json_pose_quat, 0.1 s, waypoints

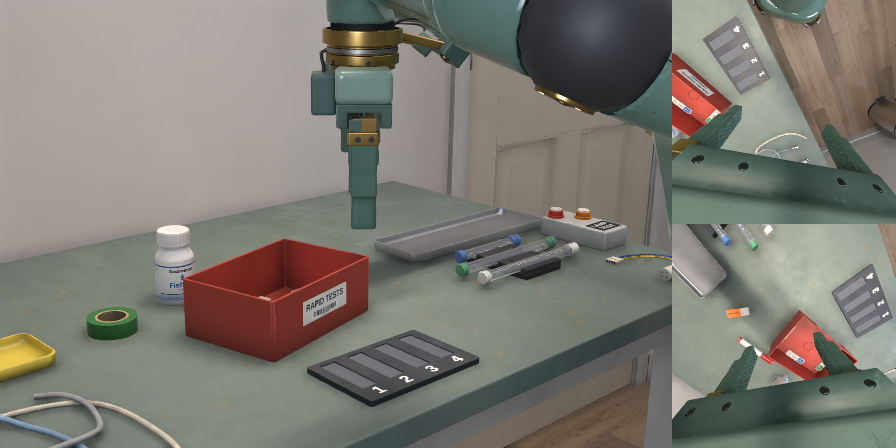R 512 -289 206, -1 0 -100, -28 96 0, 78. L 520 70 236, 0 0 -100, 0 100 0, 110. Camera 545 891 449, 0 -96 -28, -100 0 0
{"right": {"position": [0.512, -0.289, 0.206], "rotation": [0.006, 0.142, -0.990, 0.000], "gripper": 0.078}, "left": {"position": [0.520, 0.070, 0.236], "rotation": [0.000, 0.000, -1.000, 0.000], "gripper": 0.110}}

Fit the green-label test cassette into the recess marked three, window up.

{"right": {"position": [0.574, -0.226, 0.166], "rotation": [-0.002, 0.283, -0.959, 0.002]}, "left": {"position": [0.527, 0.103, 0.236], "rotation": [0.000, 0.001, -1.000, 0.000]}}
